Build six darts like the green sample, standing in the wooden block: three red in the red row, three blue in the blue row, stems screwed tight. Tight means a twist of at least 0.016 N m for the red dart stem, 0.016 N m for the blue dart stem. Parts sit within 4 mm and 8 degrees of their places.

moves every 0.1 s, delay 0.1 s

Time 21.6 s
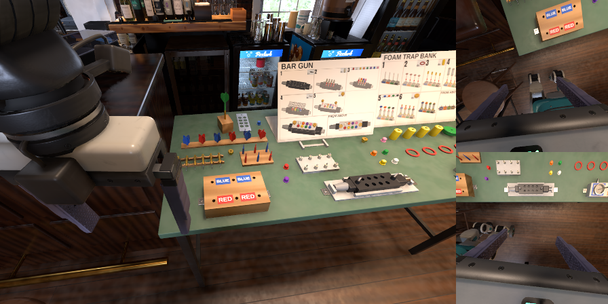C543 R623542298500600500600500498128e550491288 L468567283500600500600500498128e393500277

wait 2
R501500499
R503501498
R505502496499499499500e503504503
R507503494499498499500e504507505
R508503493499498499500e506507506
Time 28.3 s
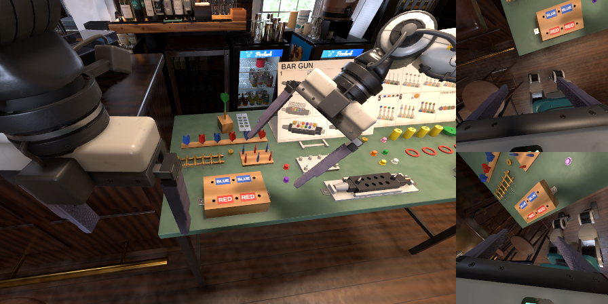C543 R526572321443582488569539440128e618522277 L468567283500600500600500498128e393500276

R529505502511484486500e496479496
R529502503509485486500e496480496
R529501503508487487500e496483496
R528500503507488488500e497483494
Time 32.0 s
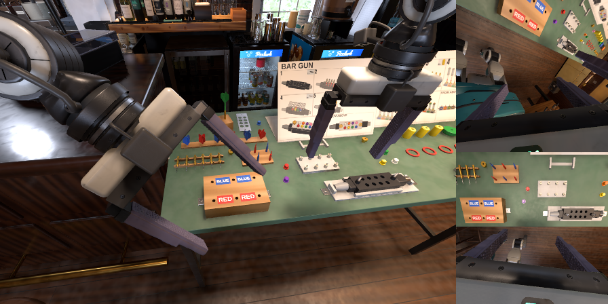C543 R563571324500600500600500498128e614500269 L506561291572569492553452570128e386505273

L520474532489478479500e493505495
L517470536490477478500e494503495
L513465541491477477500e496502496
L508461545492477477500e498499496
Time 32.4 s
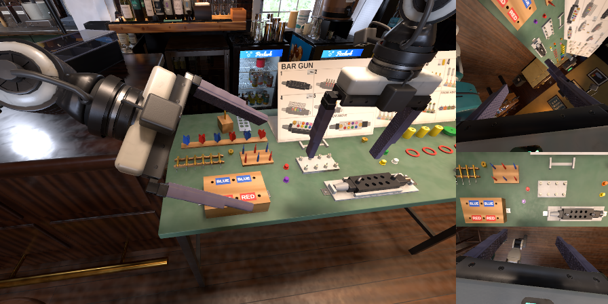C543 R563571324500600500600500498128e614500269 L513548306590541512509455589128e384506271

L502459548493476479500
L496460547495476482500
L491465543497477485500e502491497
L488472540498478489500e504491499
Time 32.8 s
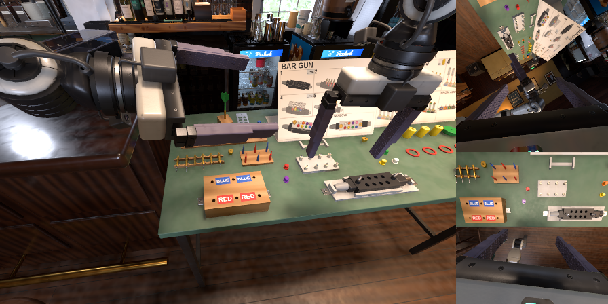C543 R563571324500600500600500498128e614500269 L512530327589517542465466587128e385503269

L484481537498478494500e505490499
L480488535496478497500e506489498
L475495532494477499500e507489498
L471503530491477500500e507489499
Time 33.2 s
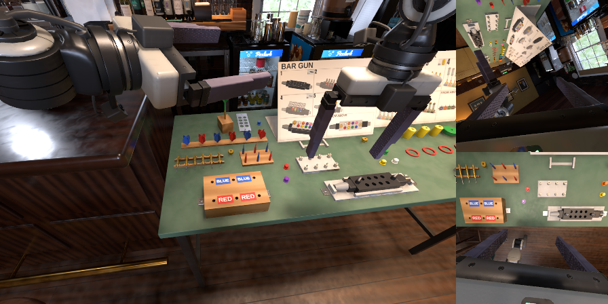C543 R563571324500600500600500498128e614500269 L503525343571516569436473572128e387498269

L467512527487476500500e508489500
L462520525482474498500e509489501
L459525522477471493500e510490503
L458531518472467487500e513492507
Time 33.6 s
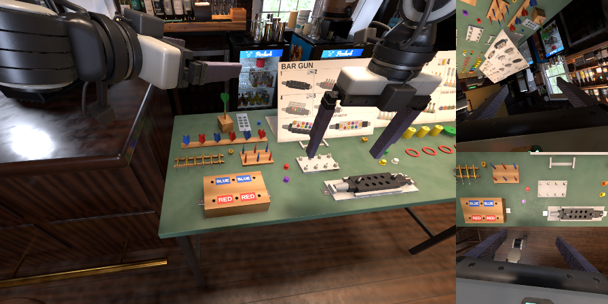C543 R563571324500600500600500498128e614500270 L487533354541535584412493546128e391494269

L458536514469462479500e514494510
L462537507468458473500e515496512
L468534501471457472500e515498513
L476531496475457473500e515500514
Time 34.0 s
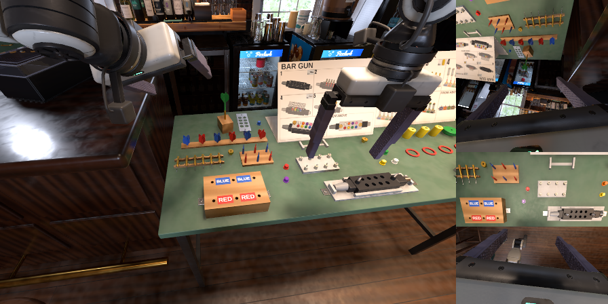C543 R563571324500600500600500498128e614500269 L470548357510564576409537480128e396493274

L482527493479458474500e514502514
L487525489481459477500e513503513
L491522486483460479500e513503512
L494520485484460481500
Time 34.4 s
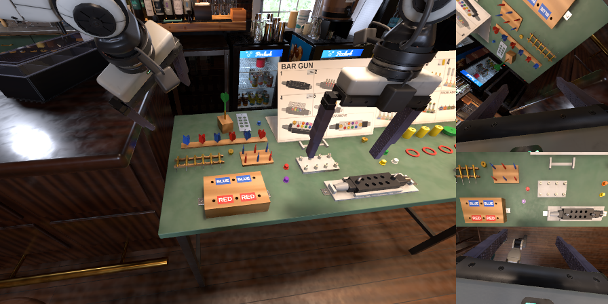C543 R563571324500600500600500498128e614500269 L464559353495584554459548423128e402494279

L497517483485461484500
L500515483486463486500
L503512483487464488500
L504509484489465489500
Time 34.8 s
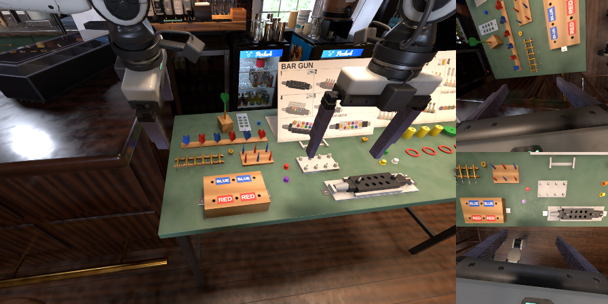C543 R563571324500600500600500498128e614500269 L463566345491595530520531407128e407496284

L506508486490467491500
L506506489492469493500e507507509
L507504491493471494500e506508508
L507503494494473494500e506506507
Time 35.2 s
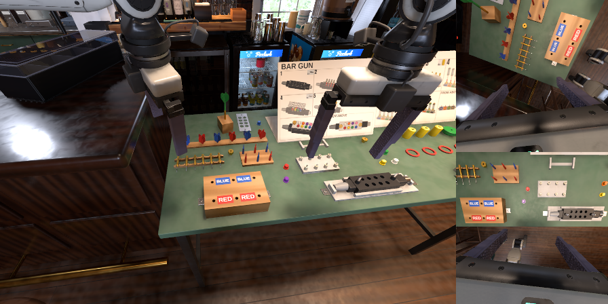C543 R563571324500600500600500498128e614500269 L466569340492599513565515425128e410498288

L507503496495475495500e506505506
L507502498496476496500e505505505
L506502499497478497500e504505505
L505502501498480497500e503504504
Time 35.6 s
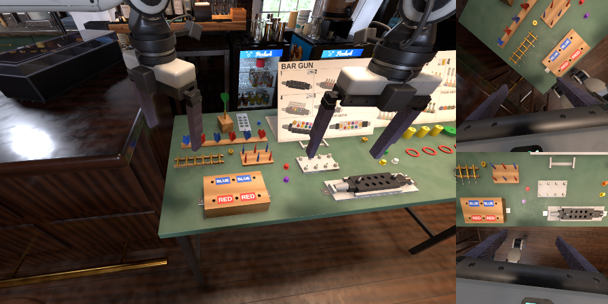C543 R563571324500600500600500498128e614500269 L469570339495600504588506453128e412501290

L505502502499481498500e503505504
L505501502499483498500
L505501502499485498500
L504501503499487498500
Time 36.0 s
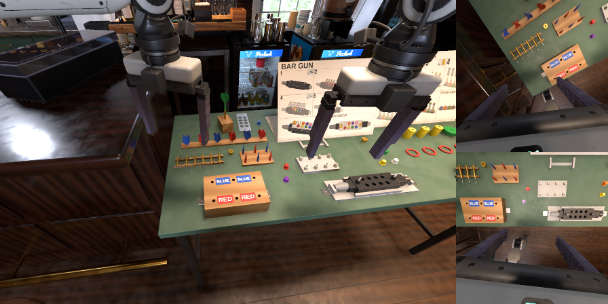C543 R563571324500600500600500498128e614500269 L471570340498600501598502479128e414502292

L503501503499489499500
L503501502500490499500
L502501501500492499500e500504502
L501500501500494499500
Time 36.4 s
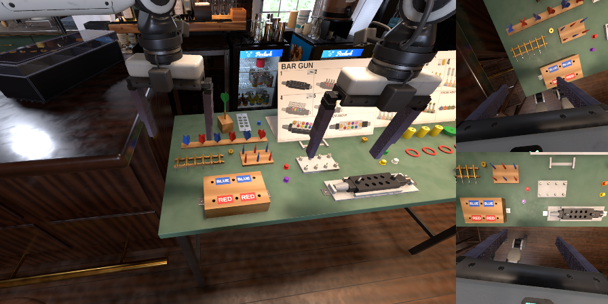C543 R563571324500600500600500498128e614500269 L473571340499600500600501494128e415503293

L501500501500496499500
L501500501500498500500
hold
hold
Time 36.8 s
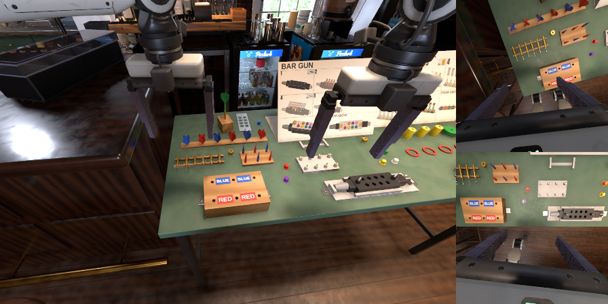C543 R563571324500600500600500498128e614500269 L473570341500600500600500498128e415503293

hold
B500500498
B502500491
B504500480
B506500469
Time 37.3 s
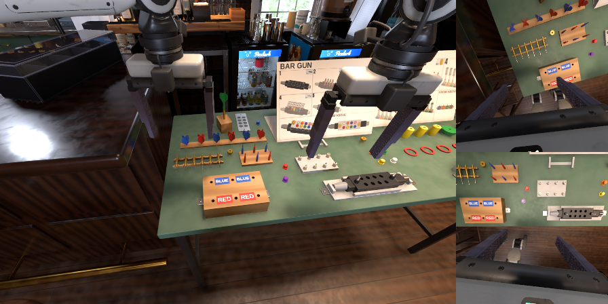C543 R563570324500600500600500498128e615500269 L473570341500600500600500498128e416503294

R501501500 B508500458
L501500500 B511499449
R501500500 B512499441
B513499435
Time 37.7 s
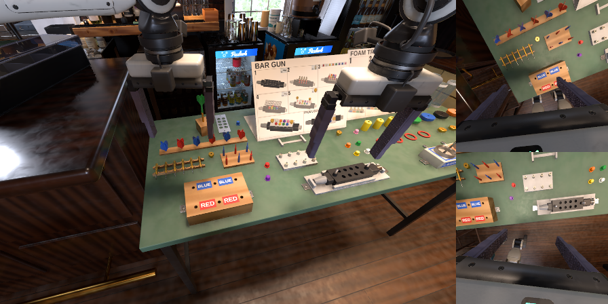C543 R563571324500600500600500498128e616500267 L473571341500600500600500498128e417503296

R501500499 L501500500 B514499429
B515499426
B515499424
B515499423
